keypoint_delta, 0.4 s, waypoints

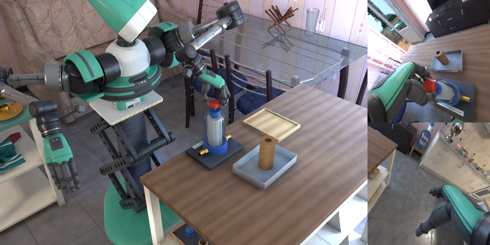R -391 758 837, 1 100 0, 45 0 -89, 96, tips 15 -12 123, 21 106 124, 4 106 125, -13 107 122, -28 104 102. L 78 729 1172, 0 100 0, -99 0 14, 35, tips 15 -21 124, 22 -70 125, 4 -72 126, -13 -65 121, -28 -67 109. Base. Camera 968, -3 57 82, 100 5 0

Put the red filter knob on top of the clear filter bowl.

R500500500t500500500 L499504501516500497485500501t502474493i499514496m500511497r500500500l500500500 B500500500
